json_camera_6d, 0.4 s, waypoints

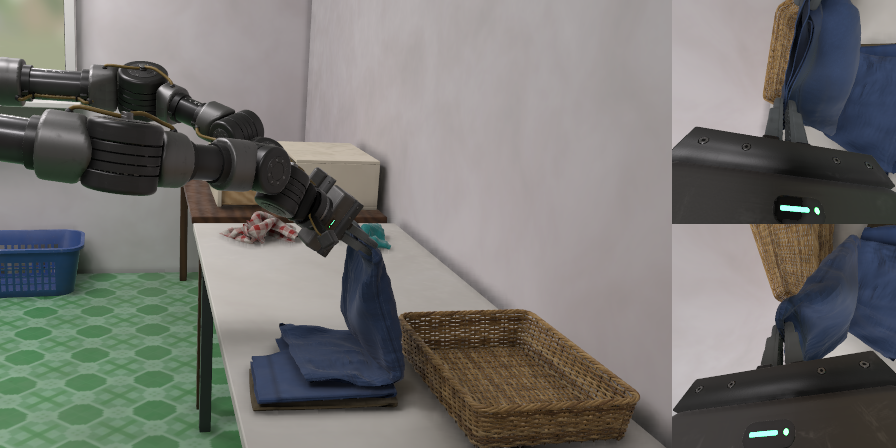R 56 38 1372, 69 45 56, -60 80 8, 5. L 27 5 1491, 80 60 4, -60 80 9, 5. Base. Camera 666, 6 -97 -24
{"right": {"position": [0.056, 0.038, 1.372], "rotation": [0.412, 0.394, -0.822, -0.596, 0.799, 0.084], "gripper": 0.005}, "left": {"position": [0.027, 0.005, 1.491], "rotation": [-0.020, 0.093, -0.995, -0.597, 0.798, 0.087], "gripper": 0.005}, "base": [0.000, 0.000, 0.000]}

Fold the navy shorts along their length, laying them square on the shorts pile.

{"right": {"position": [0.056, 0.038, 1.371], "rotation": [0.412, 0.394, -0.822, -0.595, 0.799, 0.084], "gripper": 0.004}, "left": {"position": [0.026, 0.005, 1.491], "rotation": [-0.022, 0.093, -0.995, -0.598, 0.797, 0.088], "gripper": 0.005}, "base": [0.027, 0.000, 0.000]}
